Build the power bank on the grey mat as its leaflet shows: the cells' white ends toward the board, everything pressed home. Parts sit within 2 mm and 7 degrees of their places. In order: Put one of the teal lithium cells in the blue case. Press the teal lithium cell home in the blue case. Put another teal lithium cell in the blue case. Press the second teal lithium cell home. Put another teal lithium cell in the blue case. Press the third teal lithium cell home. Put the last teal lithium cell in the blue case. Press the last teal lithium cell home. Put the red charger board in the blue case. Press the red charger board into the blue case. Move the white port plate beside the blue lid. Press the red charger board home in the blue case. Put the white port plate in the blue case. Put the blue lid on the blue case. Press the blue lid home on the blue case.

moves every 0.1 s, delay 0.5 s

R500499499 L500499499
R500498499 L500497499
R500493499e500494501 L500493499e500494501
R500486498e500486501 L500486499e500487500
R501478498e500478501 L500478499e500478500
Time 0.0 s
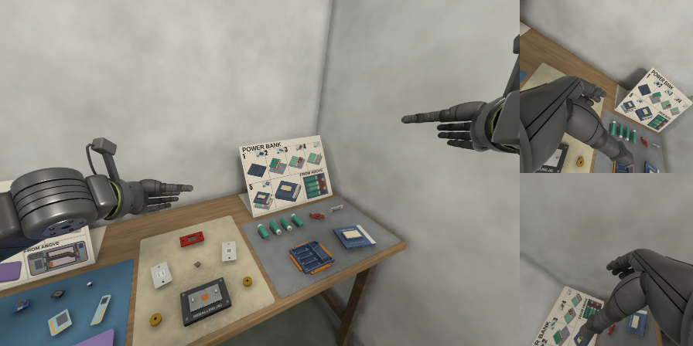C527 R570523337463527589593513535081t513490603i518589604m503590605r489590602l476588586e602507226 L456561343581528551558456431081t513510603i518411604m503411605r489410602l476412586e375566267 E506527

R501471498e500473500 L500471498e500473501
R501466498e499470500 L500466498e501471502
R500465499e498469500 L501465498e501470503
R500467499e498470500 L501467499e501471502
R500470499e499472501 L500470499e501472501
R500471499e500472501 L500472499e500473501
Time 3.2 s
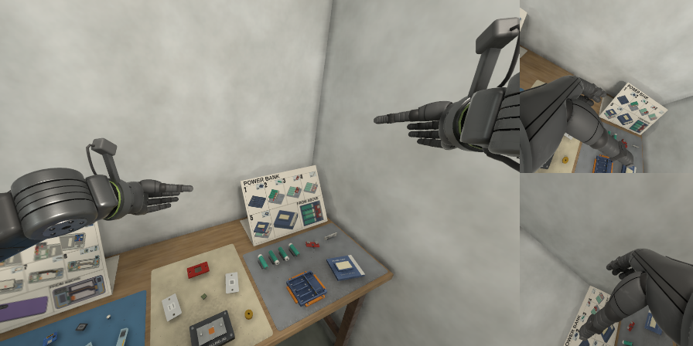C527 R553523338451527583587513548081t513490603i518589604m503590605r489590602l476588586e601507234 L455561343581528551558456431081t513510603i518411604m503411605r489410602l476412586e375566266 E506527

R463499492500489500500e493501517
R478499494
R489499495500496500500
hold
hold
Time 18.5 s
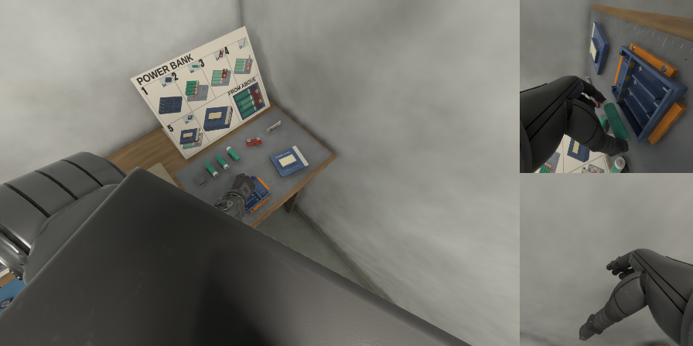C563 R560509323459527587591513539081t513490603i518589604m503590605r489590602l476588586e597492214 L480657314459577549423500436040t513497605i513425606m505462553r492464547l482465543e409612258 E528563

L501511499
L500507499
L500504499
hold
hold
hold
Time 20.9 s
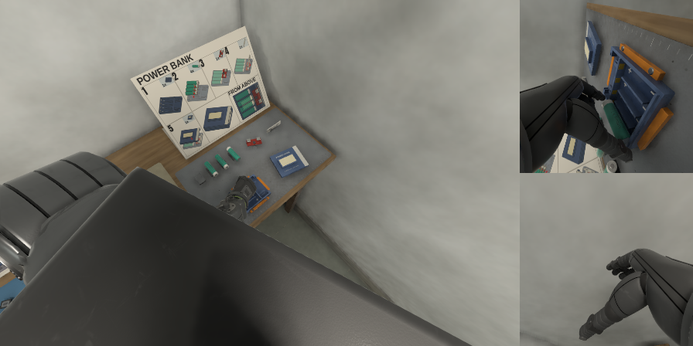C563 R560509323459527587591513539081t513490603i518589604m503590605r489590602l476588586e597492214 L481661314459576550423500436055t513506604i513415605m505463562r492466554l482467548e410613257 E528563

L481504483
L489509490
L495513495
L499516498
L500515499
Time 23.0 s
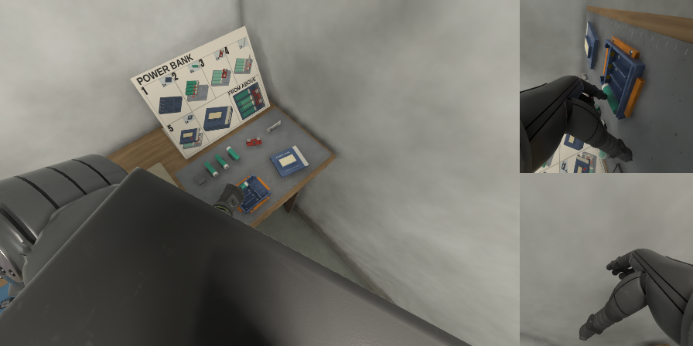C563 R560509323459527587591513539081t513490603i518589604m503590605r489590602l476588586e597492214 L472658307463576553419501442054t513506605i519416606m505463562r492466556l482467550e397602257 E528563

L481495522500536500500
L485498517500530500500e498458529
L489499512499524500500i500497499e499478511
L492500510500519501500e494502481
L491500511500517501500e492537434
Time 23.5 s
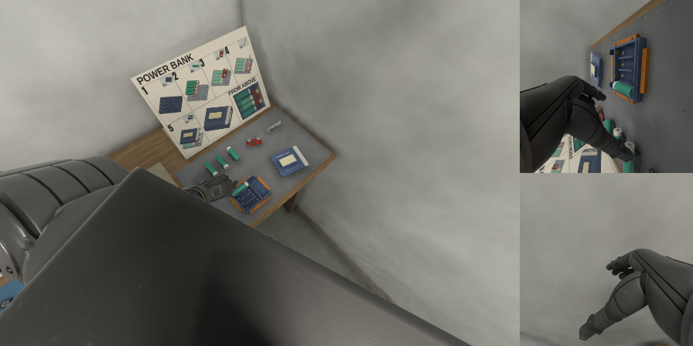C563 R560509323459527587591513539081t513490603i518589604m503590605r489590602l476588586e598492214 L466653316493576565401501488055t513507604i514415605m505463562r492466556l482467550e384575281 E528563

L485502514500520502500e500558417
L478503518500527502500e508557438
L477505521500533501500e514542480
L480506523500537500500e515528516
L485507522500535499500
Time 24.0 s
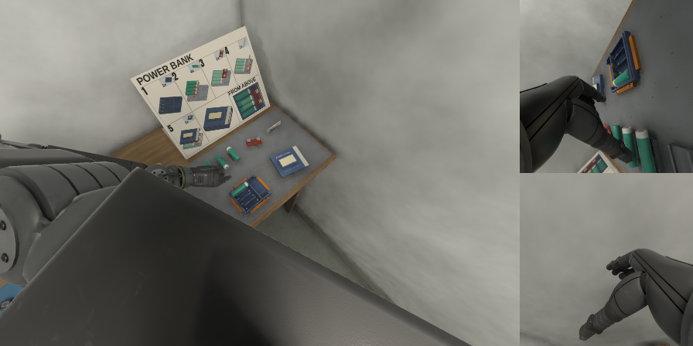C563 R560509323459527587591513539081t513490603i518589604m503590605r489590602l476588586e597492213 L462652322518576563403502526054t513507604i513417606m505463562r492466556l482467550e382568282 E528563

L489508518500529499500
L493506510500520499500
L497503504
hold
hold
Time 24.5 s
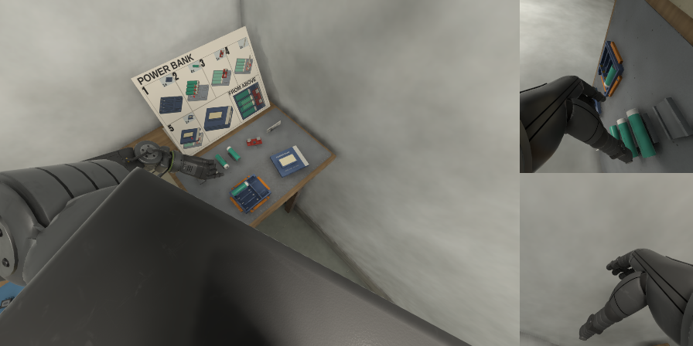C563 R560509323459527587591513539081t513490603i518589604m503590605r489590602l476588586e598492214 L456654330539576552420500560054t513507604i513417606m505463562r492466556l482467550e386585272 E528563

hold
hold
L500501499
L501506499
L501513499
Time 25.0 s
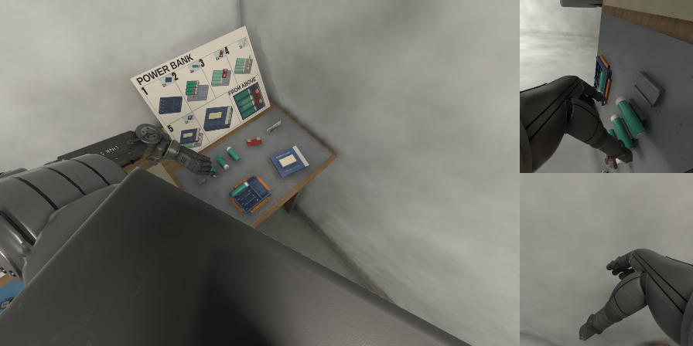C563 R560509323459527587591513539081t513490603i518589604m503590605r489590602l476588586e598492214 L453656333550575542435501576055t513507604i513417606m505463562r492466556l482467550e388587277 E528563

L502516499500500501500
L501517498
L501511499
hold
hold
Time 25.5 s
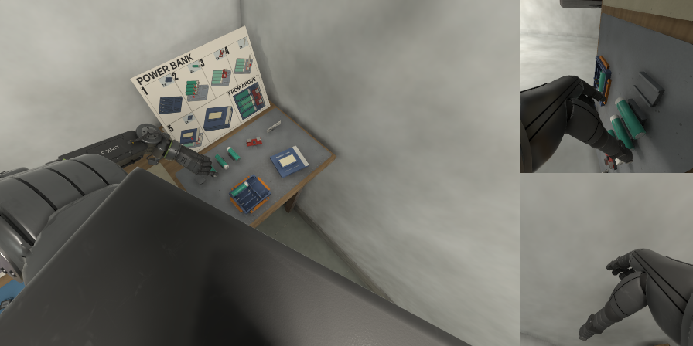C563 R560509323459527587591513539081t513490603i518589604m503590605r489590602l476588586e597492214 L454657333550576542436501576055t513507604i513416606m505463562r492466556l482467550e389588277 E528563

L500500498
L500500498
hold
Lt500497500i500501500
Lt500491500i500506500
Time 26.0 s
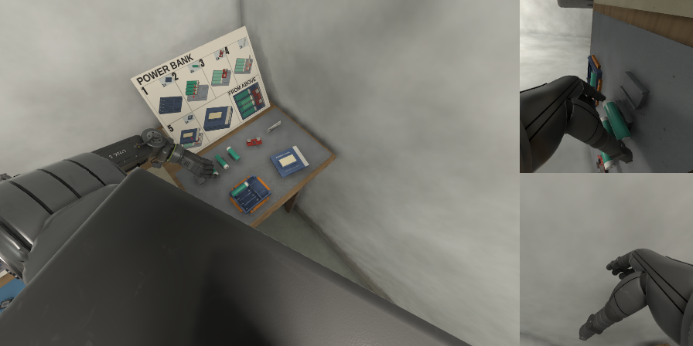C563 R560509323459527587591513539081t513490603i518589604m503590605r489590602l476588586e597492214 L454662334550576542436500577055t513507604i513416606m505463562r492466556l482467550e391591278 E528563

Lt500488500i500509499
Lt500495500i500505499
Lt500498500i500496499
Lt500490501i500504502m500500498r500500498l500500498
Lt500478499i500515502m500500497
Lt501474497i501524499r500500497l501500498
Lt501476497m500500497l501499498
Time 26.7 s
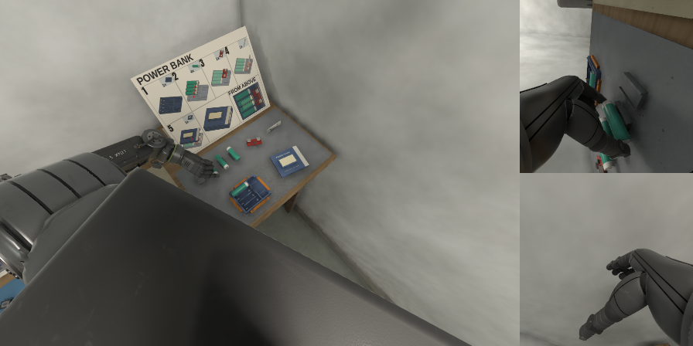C563 R560509323459527587591513539081t513490603i518589604m503590605r489590602l476588586e597492214 L454663333550576542436500576043t513499604i513424607m505463562r492466556l482467550e391591278 E528563

Lm500500497r500500498e496489510
Lr500500498l500500498e493478519
Lt501479498m500500497r500500498l500500498e492470527
Le494468530
Lm500500498r500500498l500500498e497470530
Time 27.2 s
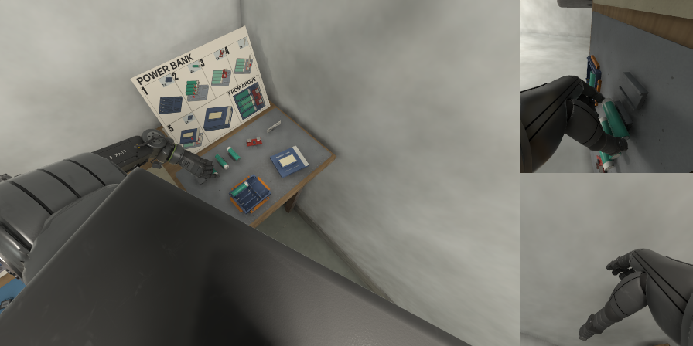C563 R560509323459527587591513539081t513490603i518589604m503590605r489590602l476588586e598492214 L454663333550576542436500576037t513494605i512424607m505463559r492466553l482467548e391591278 E528563

L499495499500498500500m500500498r500500498e497471525
L500488498500494500500
L505480494500485500500
L513476488500475500500t501477497m500499499r499499499l500499499
L522476482500467500500
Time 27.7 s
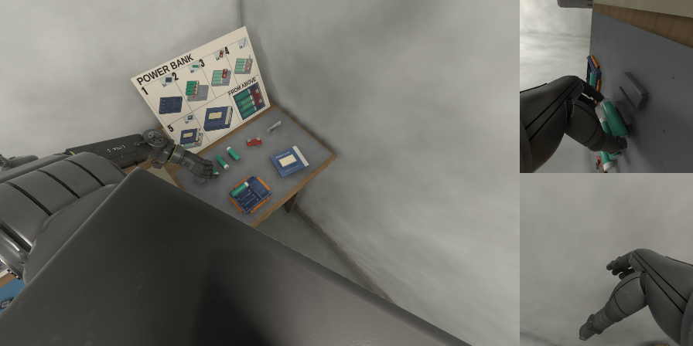C563 R560509323459527587591513539081t513490603i518589604m503590605r489590602l476588586e598492214 L454663333550576542436500576038t513494605i512423606m505463555r492466550l482466545e388581287 E528563

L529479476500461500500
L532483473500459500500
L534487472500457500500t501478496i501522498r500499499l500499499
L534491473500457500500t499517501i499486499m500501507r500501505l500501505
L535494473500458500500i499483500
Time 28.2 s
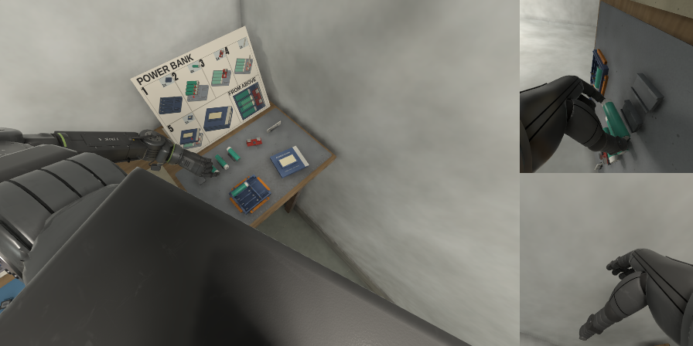C563 R560509323459527587591513539081t513490603i518589604m503590605r489590602l476588586e598492213 L456657332542576550423500564039t513495605i512423606m505463553r492466548l482466544e385568290 E528563

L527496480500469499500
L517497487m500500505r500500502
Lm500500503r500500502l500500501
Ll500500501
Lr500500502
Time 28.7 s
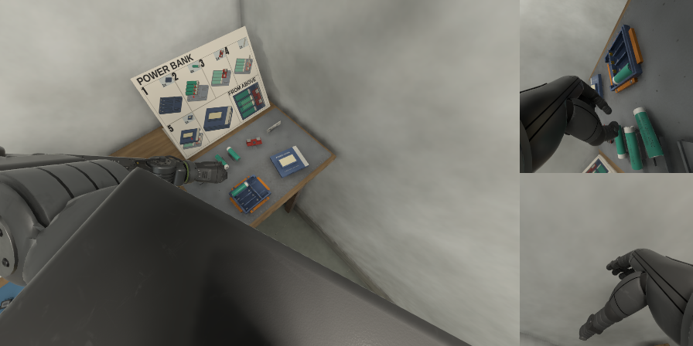C563 R560509323459527587591513539081t513490603i518589604m503590605r489590602l476588586e597492214 L467652323508576564401499513018t513481604i513437606m505463556r491466550l482466545e384578277 E528563

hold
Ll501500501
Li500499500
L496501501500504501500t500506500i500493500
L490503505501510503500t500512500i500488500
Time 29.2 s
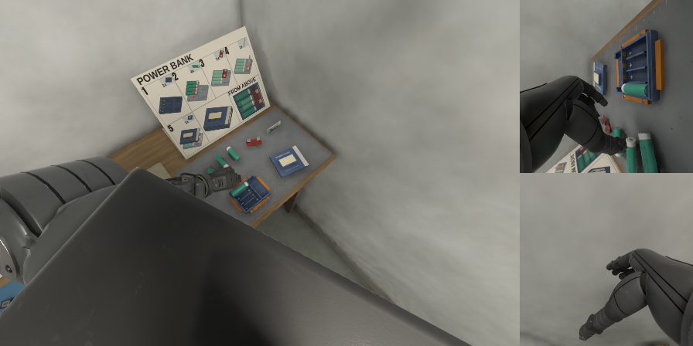C563 R560509323459527587591513539081t513490603i518589604m503590605r489590602l476588586e597492214 L472652319495576564400500492037t512495604i513427605m505463562r491467554l482467549e386586271 E528563

L483506510501518505500i500489499
L478508513501524506500
L474509516501527507500
L473509517502529508500
L475508515502526507500
L479506512501522506500
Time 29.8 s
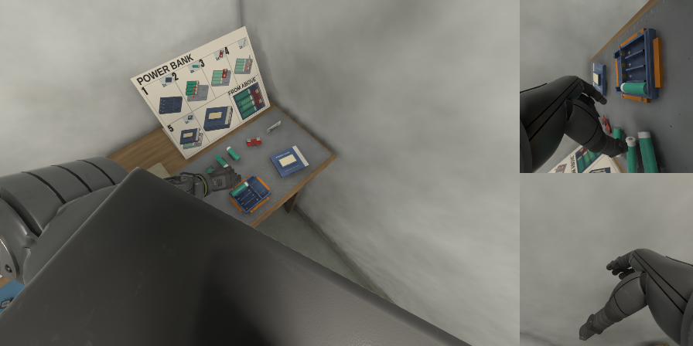C563 R560509323459527587591513539081t513490603i518589604m503590605r489590602l476588586e597492214 L470652320497576565400499498050t512503604i512418606m505463562r491466556l482467550e385582275 E528563

L486504508501515504500
hold
L497500501
L499499499500501501500
hold
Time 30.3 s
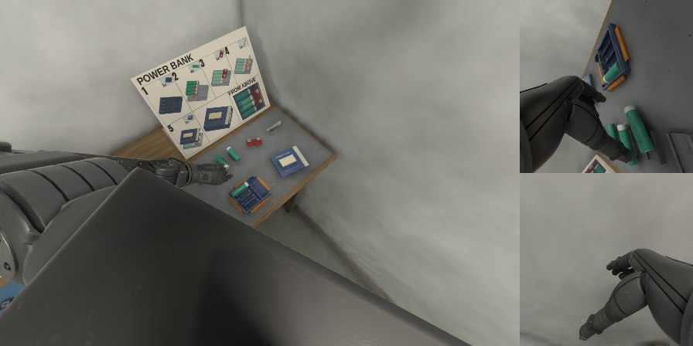C563 R560509323459527587591513539081t513490603i518589604m503590605r489590602l476588586e598492214 L462656326514575565406489533053t512507604i512418606m505463562r491466556l482467550e384568288 E528563

hold
L501506499
L501513500500499500500
L501517500
L501517499
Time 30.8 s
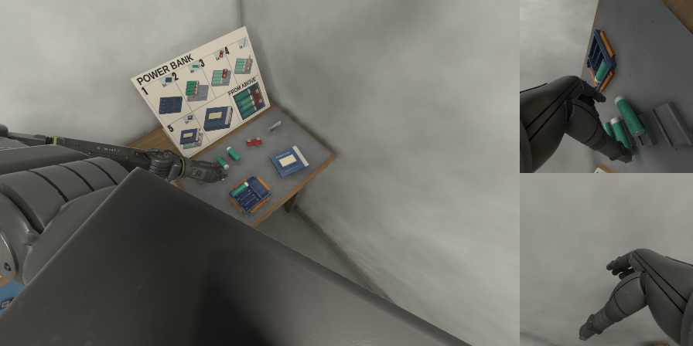C563 R560509323459527587591513539081t513490603i518589604m503590605r489590602l476588586e598492214 L459657328519575563410487542053t512507604i512418606m505463562r491466556l482467550e385565291 E528563

L501512499
hold
hold
hold
hold
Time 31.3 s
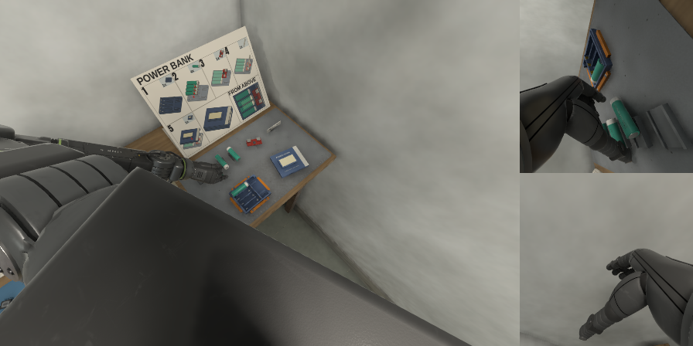C563 R560509323459527587591513539081t513490603i518589604m503590605r489590602l476588586e597492214 L459661328518575563410486541053t512507604i512418606m505463562r491466556l482467550e386570290 E528563

Lt500496500i500499499
Lt500490500i500505499
Lt500489500i500508499
Lt500495500
Li500497499
Lt500490500i500505501m500500499r500500499l500500499
Lt501480500i501515502m500500497r500500497l500500498
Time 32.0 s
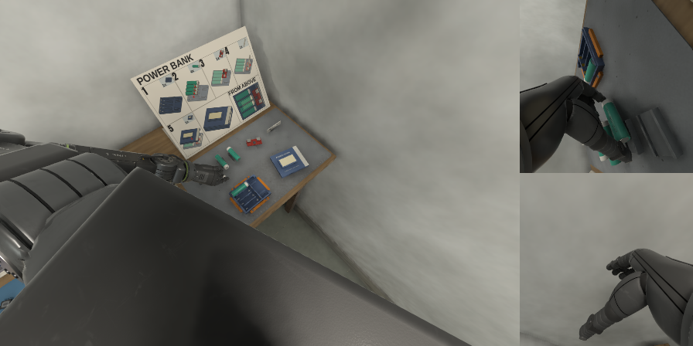C563 R560509323459527587591513539081t513490603i518589604m503590605r489590602l476588586e598492214 L459663328518575563410486541051t512505604i513419606m505463562r491466556l482467550e386571290 E528563

Lt501476498i501523500
L500498498m500500497l501500498
L501492498500497500500t501478498i502524499m500500497r500500498l501500498
L503485497500493499500r500500498
L509478493500484498500m500500497r500500498l500500498
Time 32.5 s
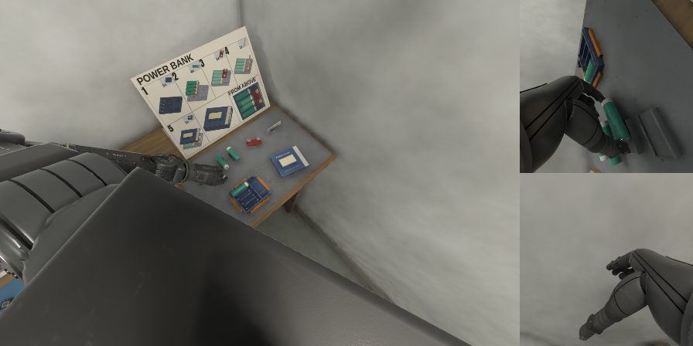C563 R560509323459527587591513539081t513490603i518589604m503590605r489590602l476588586e598492214 L459663328518575563410486541041t512496604i512422605m505463562r491466555l482467549e386571290 E528563

L515474489500476497500r500500498l500500498
L522475483501469496500
L528478479501465496500m500500498r500500498l500500498
L533485476501463495500
L536489475501463495500
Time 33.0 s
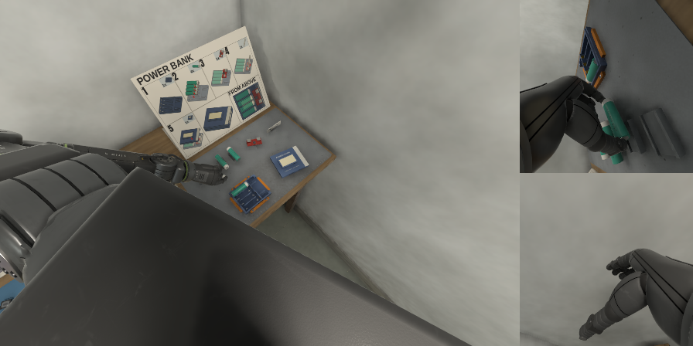C563 R560509323459527587591513539081t513490603i518589604m503590605r489590602l476588586e598492213 L460661328516575564408487538039t512495605i513423606m505463557r492467551l483467546e385570289 E528563

L537495474501463495500m500499499r500499499l500499499
L538499474501463495500
L537505475501464495500e565569431
L534510477501465495500e569556438
L526513482501471496500t502477498m500500499r500499499l500499500e560540452
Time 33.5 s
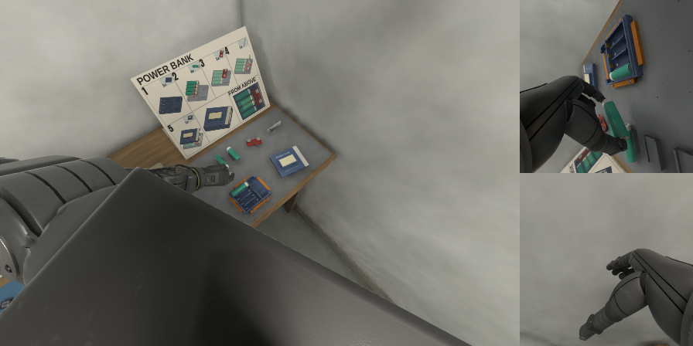C563 R560509323459527587591513539081t513490603i518589604m503590605r489590602l476588586e598492214 L468653322491575566400492496039t512495605i513423606m505463554r492467549l482467544e387586273 E528563

L518513488500478497500e547526465
L509510493500486498500e528514480
Le514506490
hold
Li500523498r500499499
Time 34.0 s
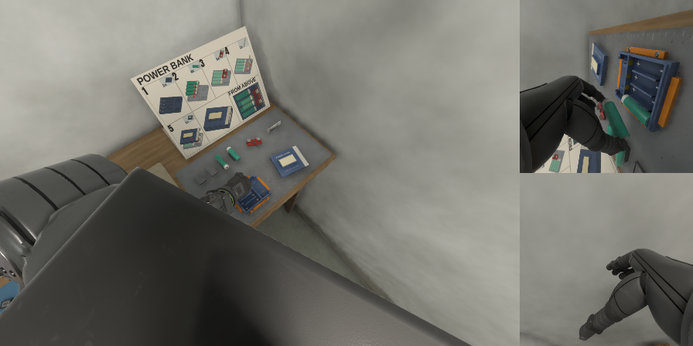C563 R560509323459527587591513539081t513490603i518589604m503590605r489590602l476588586e597492214 L481654312465576556414499449040t512495605i513423606m505462553r492466548l482466543e409612248 E528563

hold
hold
hold
hold
L499500500
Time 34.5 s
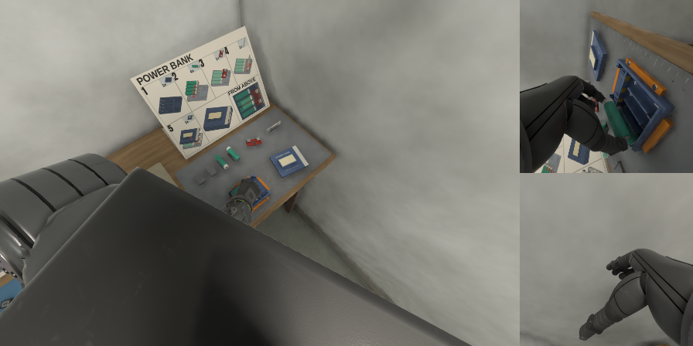C563 R560509323459527587591513539081t513490603i518589604m503590605r489590602l476588586e597492214 L484657310458576550424500435040t513495605i513423606m505462552r492465547l482465543e416615243 E528563

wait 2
L499504500
L498509499
L498512499
L499511499t500477497i503522499
L499508499
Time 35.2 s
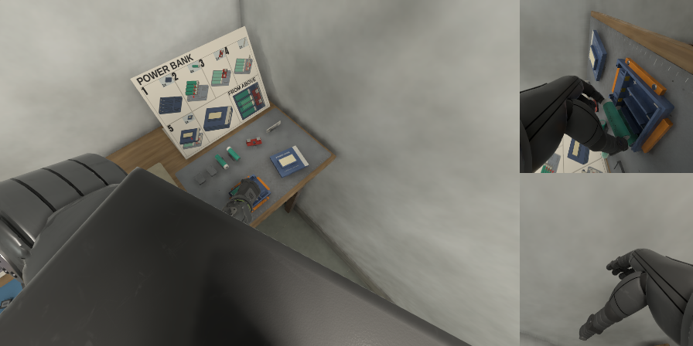C563 R560509323459527587591513539081t513490603i518589604m503590605r489590602l476588586e597492214 L484658310459576550424500436040t513495605i511424606m505462552r492464547l482465543e416615243 E528563

hold
hold
hold
Lt501483499i501517500
Lt500494500i500506500
